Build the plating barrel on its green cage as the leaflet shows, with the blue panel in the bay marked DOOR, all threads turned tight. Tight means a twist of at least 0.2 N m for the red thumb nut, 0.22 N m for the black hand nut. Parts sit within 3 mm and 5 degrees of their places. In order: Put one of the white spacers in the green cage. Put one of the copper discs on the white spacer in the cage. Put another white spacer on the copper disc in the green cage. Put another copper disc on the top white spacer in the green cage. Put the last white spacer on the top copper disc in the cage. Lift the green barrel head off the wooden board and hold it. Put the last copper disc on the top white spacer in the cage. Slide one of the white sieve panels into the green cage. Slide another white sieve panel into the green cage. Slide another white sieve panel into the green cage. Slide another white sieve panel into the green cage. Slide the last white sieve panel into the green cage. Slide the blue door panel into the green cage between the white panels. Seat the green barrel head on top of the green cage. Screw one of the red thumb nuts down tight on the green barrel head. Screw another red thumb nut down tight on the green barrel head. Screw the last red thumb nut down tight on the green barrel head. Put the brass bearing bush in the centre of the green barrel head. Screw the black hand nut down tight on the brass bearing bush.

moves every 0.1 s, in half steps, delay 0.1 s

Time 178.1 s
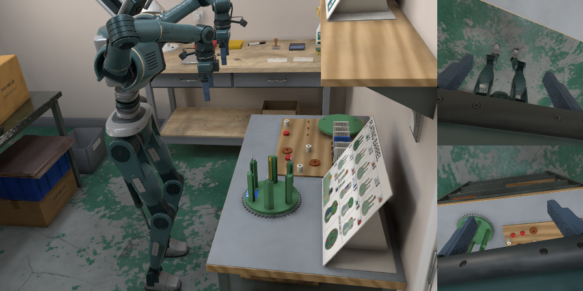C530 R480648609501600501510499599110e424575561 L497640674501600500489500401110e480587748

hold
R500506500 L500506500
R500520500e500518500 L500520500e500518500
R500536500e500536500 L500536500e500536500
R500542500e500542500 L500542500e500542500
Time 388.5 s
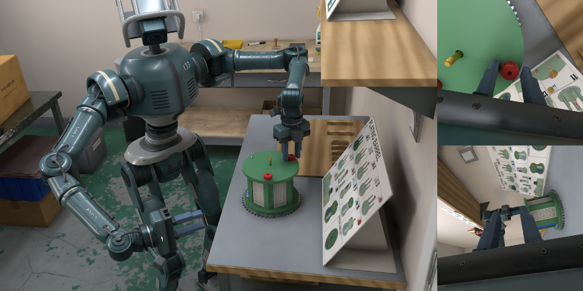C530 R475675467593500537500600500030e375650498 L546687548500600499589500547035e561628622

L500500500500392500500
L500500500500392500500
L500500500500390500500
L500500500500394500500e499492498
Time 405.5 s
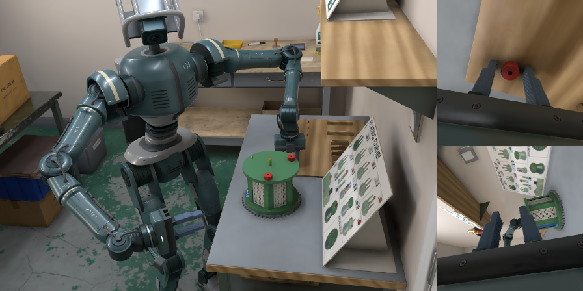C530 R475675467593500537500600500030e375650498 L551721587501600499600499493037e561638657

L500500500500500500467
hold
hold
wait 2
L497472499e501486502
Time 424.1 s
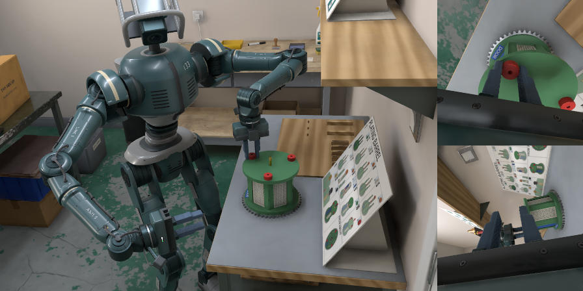C530 R475675467593500537500600500030e375650498 L514687554501600499600500507025e559628615

L503500501501608497500
L503500501501608497500
L503500501501606497500
L503500501501608497500
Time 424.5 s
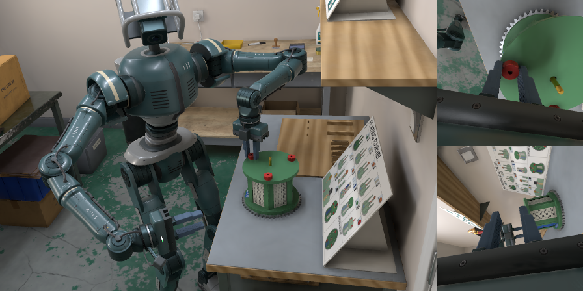C530 R475675467593500537500600500030e375650498 L514687554500600499573499432025e559627615

L503500501501608497500
L504500500501606497500e500494500
L504500500502606499500
L504500500502606499500
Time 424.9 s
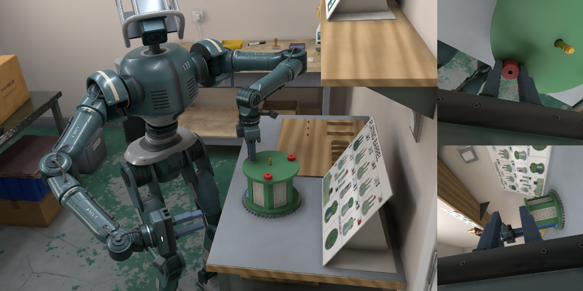C530 R475675467593500537500600500030e375650498 L513687555501600499499499400025e559627615

L504500500501608497500
L504500500501600497500
L504500498501562497500
hold
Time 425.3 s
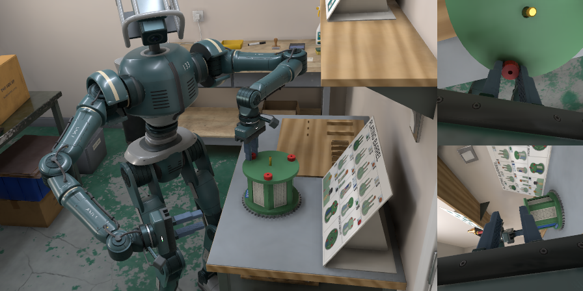C530 R475675467593500537500600500030e375650498 L514687555500600499431499427025e559628615

L504500498500502500500
hold
hold
L504500498499544498500e500494500
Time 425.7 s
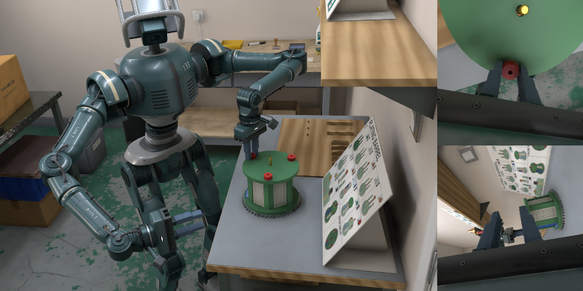C530 R475675467593500537500600500030e375650498 L514687555500600499428499430025e559628615

L504500498501590497500
L504500498501606497500
L504500498501608497500
L504500498501606497500
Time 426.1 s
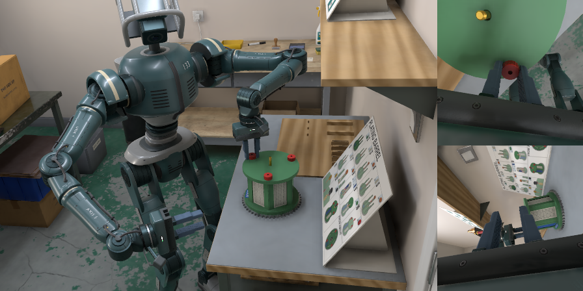C530 R475675467593500537500600500030e375650498 L514687555500600499400500498025e559628615

L502500499499598498510e500496500
Re498502501 L502500499499562498500
Le500494500
L500500500502504499500
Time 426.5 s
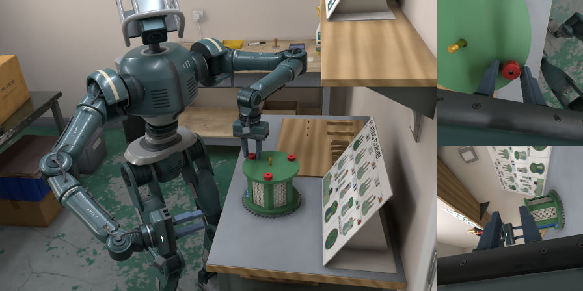C530 R475676467593500537500600500030e375650498 L514687555501600499410501544035e559628615

L499498498500494500500
L500500500500454500500
L500500500500412500500
L500500500500396500500
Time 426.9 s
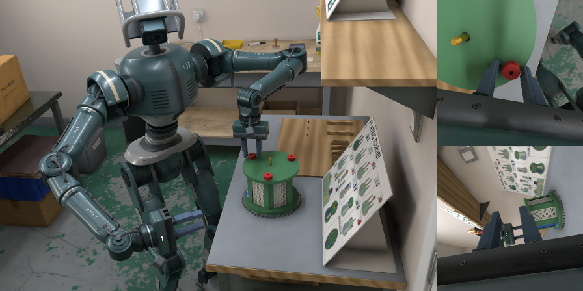C530 R475675467593500537500600500030e375650498 L514687555501600499401501512035e559627615

L500500500498392501500
L500500500498392501500e502494504
L500500500498392501500
L500500500500392500500
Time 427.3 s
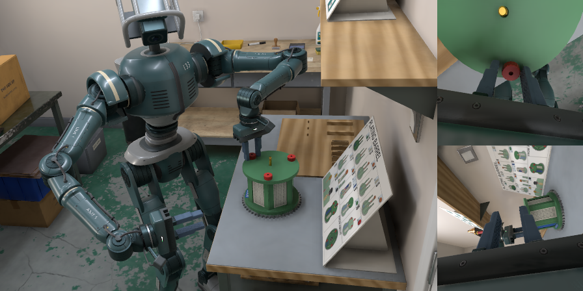C530 R475675467593500537500600500030e375650498 L514687555501600499418500443035e559627615

L500500500500394500500
L500500500498392501500
L500500500498392501500
L500500500498392501500e501498502
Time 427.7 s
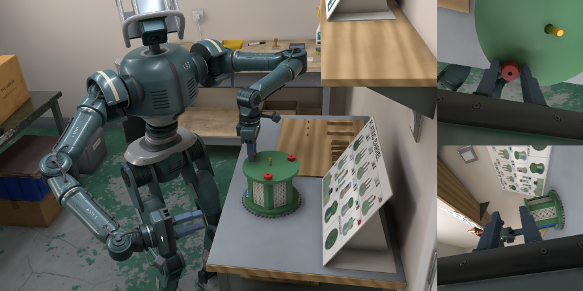C530 R475675467593500537500600500030e375650498 L514687555501600499485499401035e559627615

L500500500500392500500
L500500500500392500500
L500502500498392501500
L500500500498390501500e502494504
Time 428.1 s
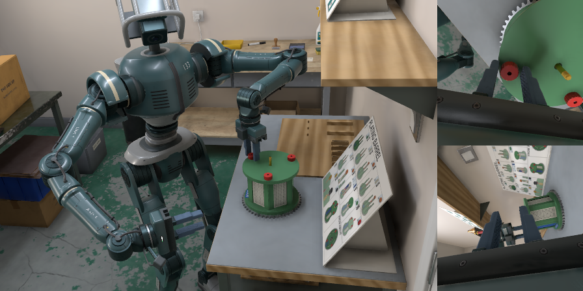C530 R475675467593500537500600500030e375650498 L514687555501600499562499422035e559627615

L500500500498392501500
L500500500500394500500
L500500500500392500500
L500500500498392501500
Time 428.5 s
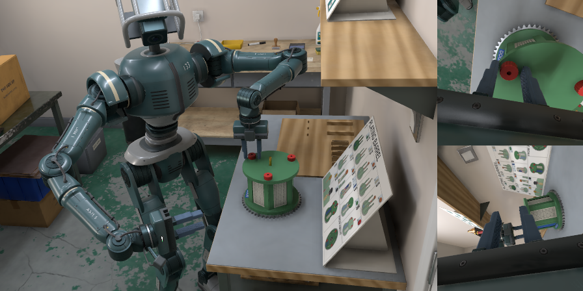C530 R475675467593500537500600500030e375650498 L514687555501600499600499493035e559627615

L498500501498392501500
L500500500500394500500e499498498
L500500500500394500500
L500500500500392500500
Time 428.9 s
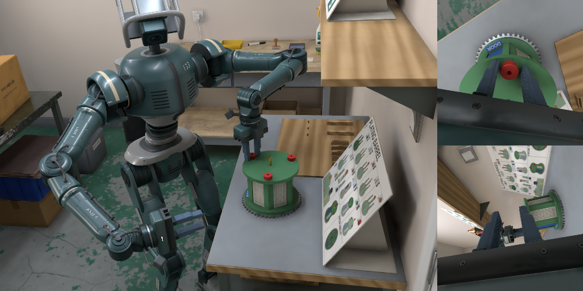C530 R475675467593500537500600500030e375650498 L514687555501600499566500575035e559627615

L500500500498390501500e501498502
L500500500498390501500
L500500500500392500500
L500500500500392500500
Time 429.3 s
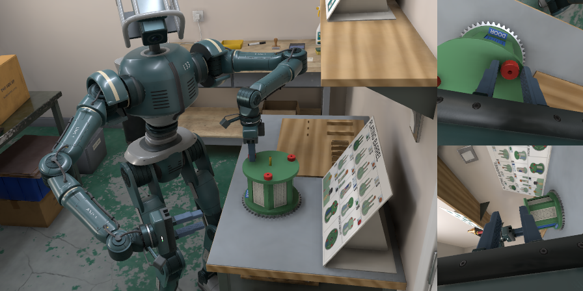C530 R475675467593500537500600500030e375650498 L514687555501600499500501600035e559627615

L500500500500400500500e499498498
L500500500500440500500
L500500500500480500500
L500500500
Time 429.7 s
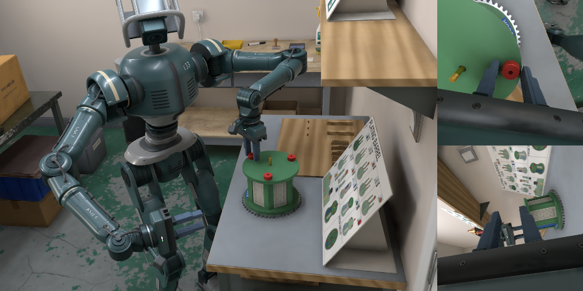C530 R475675467593500537500600500030e375650498 L514687555501600499445501583035e559627615

L500500500500500500465
hold
hold
hold
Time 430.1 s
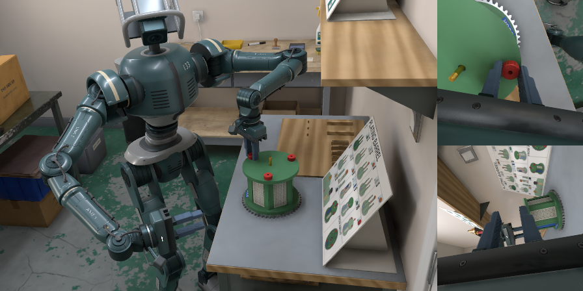C530 R475675467593500537500600500030e375650498 L514687555501600499444501583026e559627615

L500500500500508500500
L500500500500546500500
L500500500500586500500
L500500500500604500500
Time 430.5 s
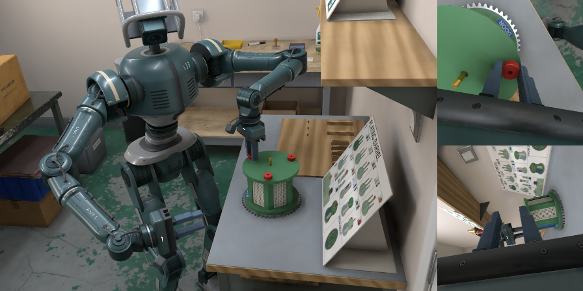C530 R475675467593500537500600500030e375650498 L514687555501600499475501597025e559628615

L500500500500608500500e501496502
L500500500502608499500
L500500500502608499500
L500500500502606499500
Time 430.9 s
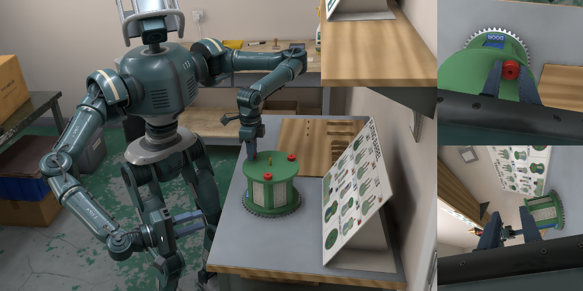C530 R475675467593500537500600500030e375650498 L514687555501600499545501589025e559627615

L501500502502608499500
L501500502502606499500e501492502
L501500502502608499500
L501500502501608497500
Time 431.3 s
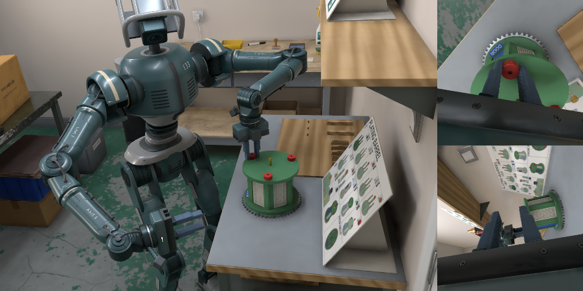C530 R475676467593500537500600501030e375650498 L514687554500600498596500528025e559627615

L501500502501608497500
L503500501501610497500
L503500503501610497500
L503500503501606497500
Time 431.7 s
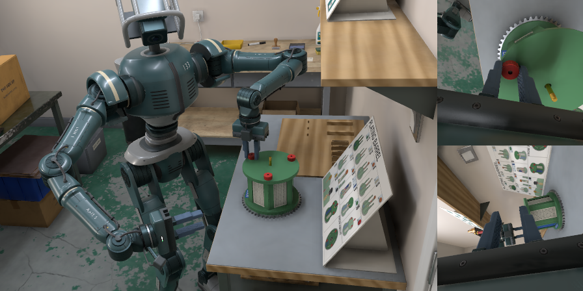C530 R475675467593500537500600500030e375650498 L514687554500600498585499448025e559628615

L503500503501606497500e500494500
L503500501501608497500
L504500500501606497500
L504500500501608497500
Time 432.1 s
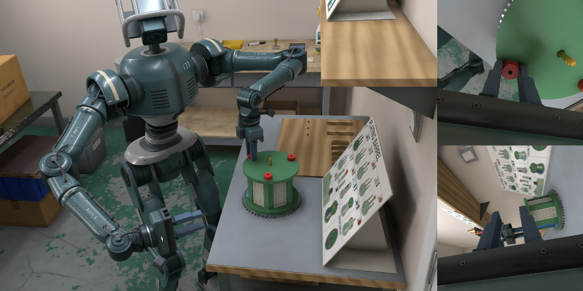C530 R475675467593500537500600500030e375650498 L513687555500600499520499402025e559627615

L504500500501608497500
L504500500501608497500e500494500
L504500500501608497500
L504500500501608497500
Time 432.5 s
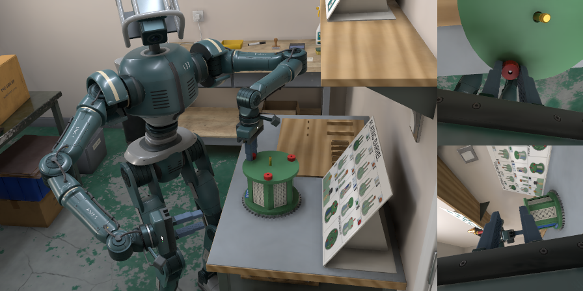C530 R475675467593500537500600500030e375650498 L514687555500600499442499418025e559627615

L504500498501608497500
L504500498501608497500
L504500498501608497500e499492498
L504500498501608497500
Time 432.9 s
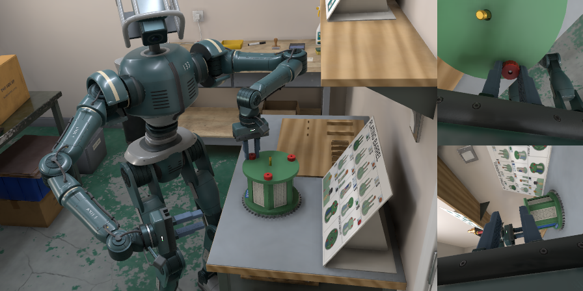C530 R475675467593500537500600500030e375650498 L514687555500600499401500487025e559628615

L502500499501600497510
L502500499499562498500
hold
hold
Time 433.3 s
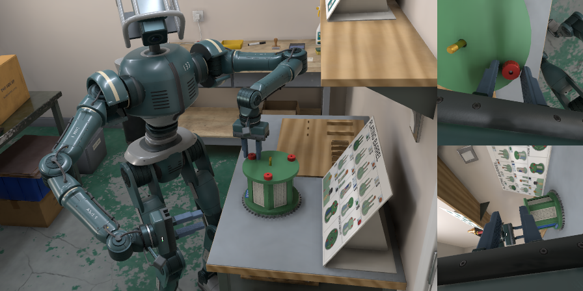C530 R475675467593500537500600500030e375650498 L514687555501600499410501544035e559627615

L500500500502492499500
L500500500500454500500
L500500500500422500500
L500500500500442500500
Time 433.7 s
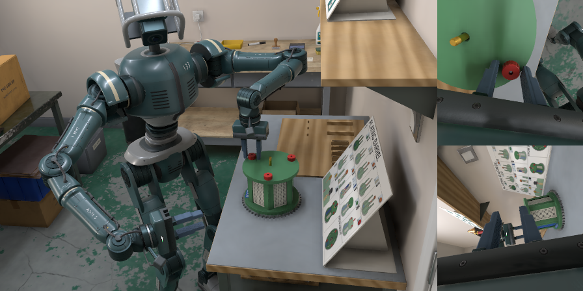C530 R475675467593500537500600500030e375650498 L514687555501600499402501522035e559627615

L499500498500480500500
hold
L500500500500500500500
L501500502500492500500
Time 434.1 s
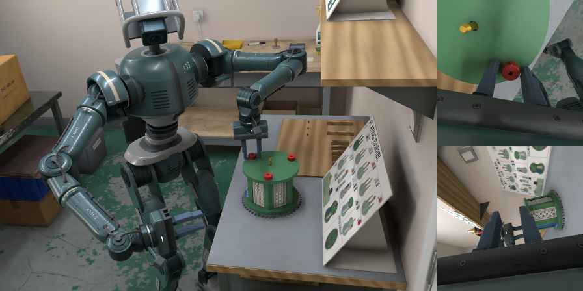C530 R475675467593500537500600500030e375650498 L514687555501600499400501505035e559628615

L500500500498454501500
L500500500498414501500e501496502
L500500500500396500500
L500500500500392500500
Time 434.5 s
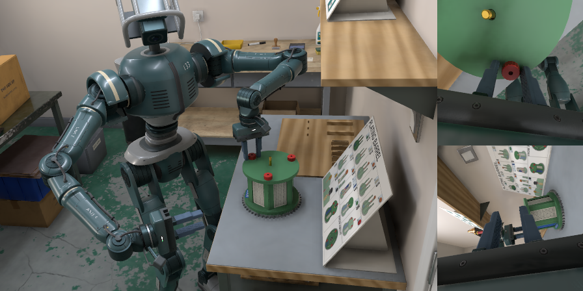C530 R475675467593500537500600500030e375650498 L514687555501600499408500462035e559627615

L500502500498392501500
L500500500498394501500e502496504
L500500500498392501500
L500500500500392500500
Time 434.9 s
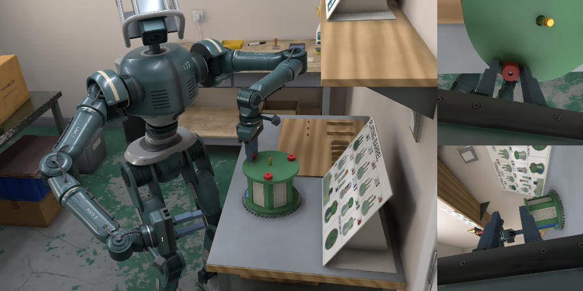C530 R475675467593500537500600500030e375650498 L514687555501600499466499406035e559627615

L500500500500394500500
L500500500498390501500
L500500500498392501500e502494504
L500500500498392501500
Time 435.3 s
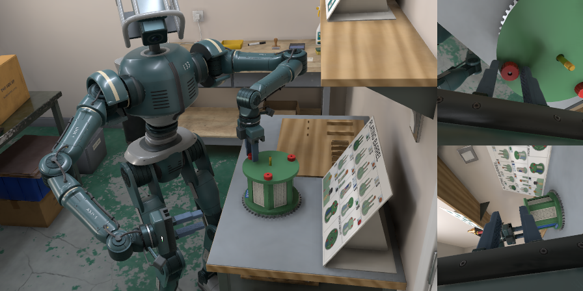C530 R475675467593500537500600500030e375650498 L514687555501600499545499411035e559628615

L500498500500392500500
L500500500500392500500
L500500500498392501500
L500500500498392501500
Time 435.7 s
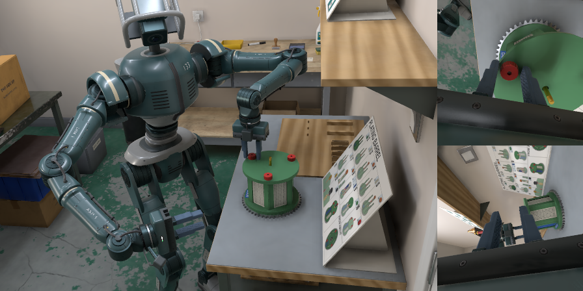C530 R475675467593500537500600500030e375650498 L514687555501600499596499472035e559627615

L500500500500392500500e499498498
L500500500500390500500
L500500500498390501500
L500500500498392501500
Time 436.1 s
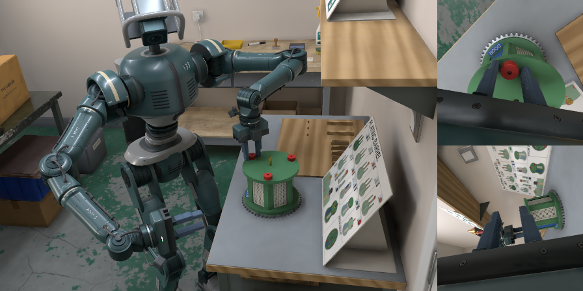C530 R475675467593500537500600500030e375650498 L514687555501600499585500552035e559627615

L500500500500394500500e499492498
L500500500500394500500
L500500500500394500500
L500500500498390501500
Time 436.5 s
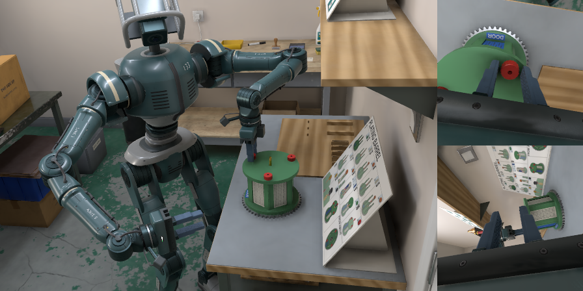C530 R475675467593500537500600500030e375650498 L514687555501600499521501598035e559627615

L500500500498392501500
L500500500500400500500
L500500500500438500500
hold
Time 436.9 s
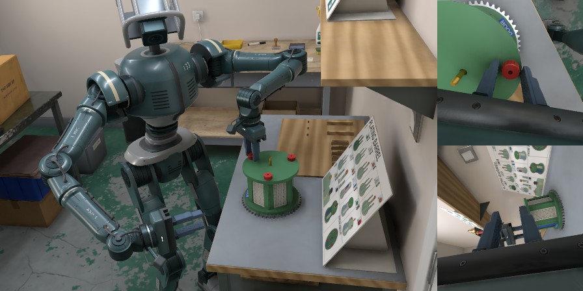C530 R475675467593500537500600500030e375650498 L514687555501600499448501585035e559628615

hold
L500500500500500500465
hold
hold
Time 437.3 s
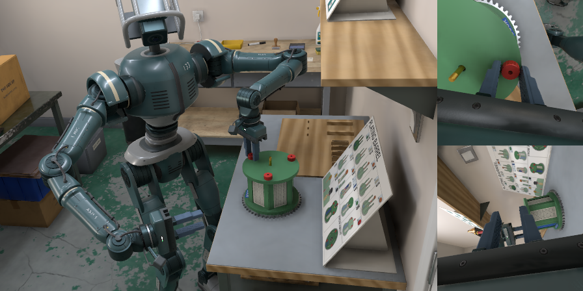C530 R475675467593500537500600500030e375650498 L514687555501600499444502583026e559628615

hold
L500500500500508500500
L500500500500546500500
L500500500500586500500e501496502
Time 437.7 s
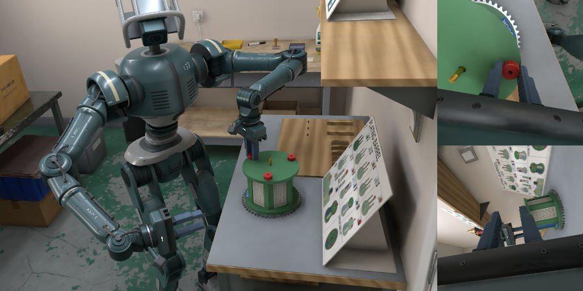C530 R475675467593500537500600500030e375650498 L514687555501600499450502587025e559628615

L500500500502604499500
L500500500502608499500
L500500500502608499500
L500500500502606499500
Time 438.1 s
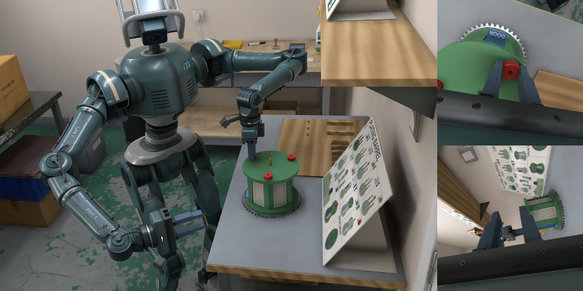C530 R475675467593500537500600500030e375650498 L514687555501600499526501597025e559628615

L500500500502608499500e499492498
L501500502502608499500
L501500502502608499500
L501500502502608499500
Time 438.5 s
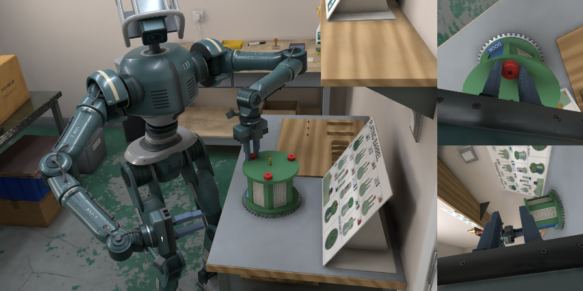C530 R475675467593500537500600500030e375650498 L514687554501600498588500547025e559627615

L501500502502608499500
L501500502502608499500
L503500501501608497500
L503500503501608497500e500494500
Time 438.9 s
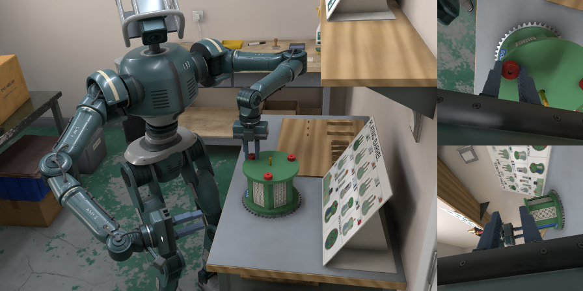C530 R475675467593500537500600500030e375650498 L514687554500600498594499467025e559628615

L503500503501608497500
L503500501501608497500
L503500501501606497500
L504500500501608497500
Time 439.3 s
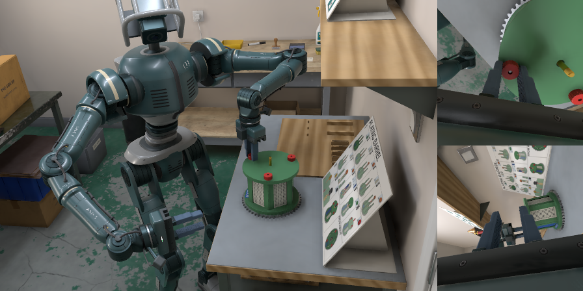C530 R475676467593500537500600500030e375649498 L514687555500600499540499408025e559628615

L504500500501608497500
L504500500501608497500e500494500
L503500501499610498500
L502500499499610498500
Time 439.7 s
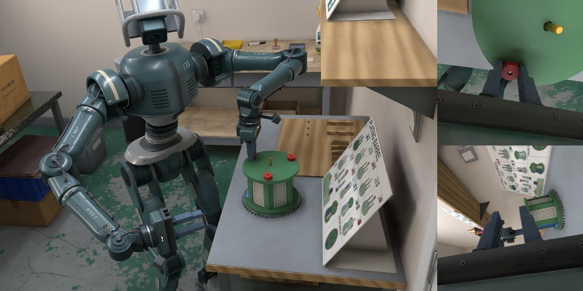C530 R475676467593500537500600501030e375650498 L514687555501600499452499412026e559627615

L501500502502612499500
L501500502502612499500
L501502502502608499500e500494500
L501502502502610499500
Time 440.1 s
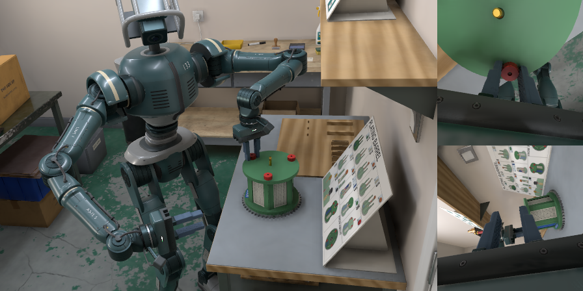C530 R475675467593500537500600500030e375650498 L514687554501600499406500467026e559628615

L501500502501610497500
L501500502502602499510
L503500501502564499508
L500500500499524498500
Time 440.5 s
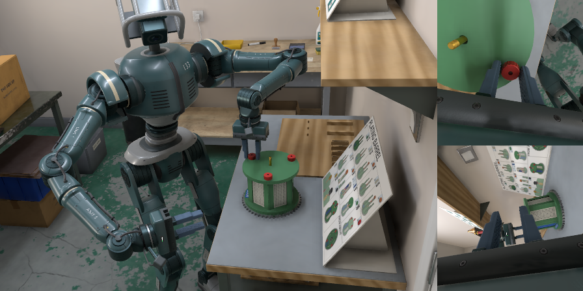C530 R475675467593500537500600500030e375650498 L514687555500600499409501542034e559627615

hold
L500500500500492500500
L502500499500458500500
L500500500500422500500
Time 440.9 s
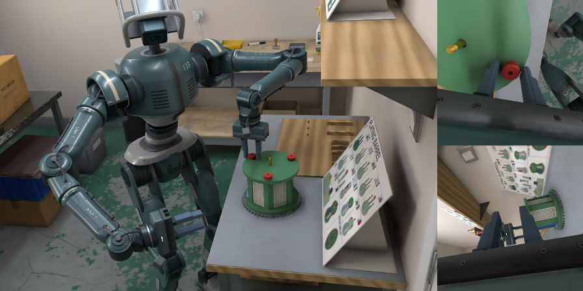C530 R475675467593500537500600500030e375650498 L514687555501600499408501539034e559627615

L500500500500404500500e499496498
L500500500498402501500
L500500500498402501500
L500500500500402500500
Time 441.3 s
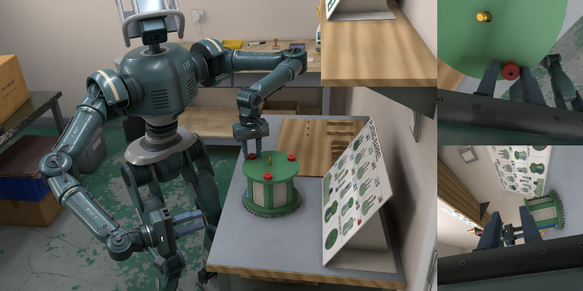C530 R475675467593500537500600500030e375650498 L514687555501600499405501469034e559627615

L500500500500400500500e499494498
L500500500498402501500
L500500500498402501500
L500500500498408501500
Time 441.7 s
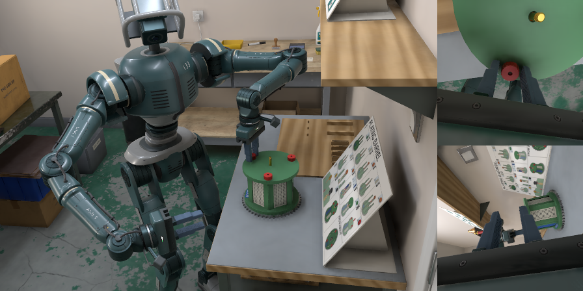C530 R475675467593500537500600500030e375650498 L514687555501600499452499412034e559627615

L500500500500444500500
L500500500500480500500
hold
hold
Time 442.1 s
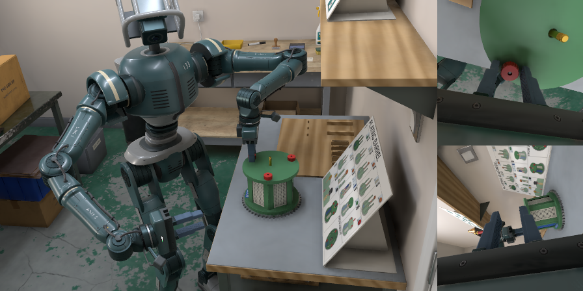C530 R475675467593500537500600500030e375650498 L514687555501600499485499401034e559627615

L514476507500500500514
L532454515
L561460526
L586478537500502500500
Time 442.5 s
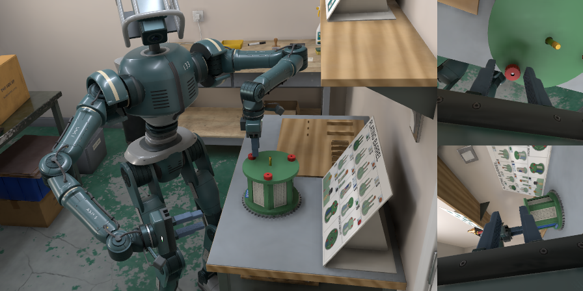C530 R475675467593500537500600500030e375650498 L519681557501600498485499401048e560625618

L597486544
L599488543
L599496543502502499500e503498573
L596504542e500500565
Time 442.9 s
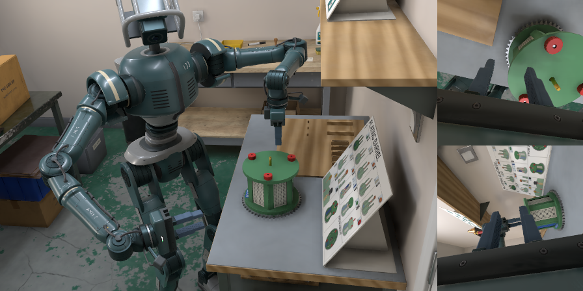C530 R475675467593500537500600500030e375650498 L540678566501600498484499401048e563625637

L598512541e497506560
L596522542500500500500
L593532541500502500500
L593538541
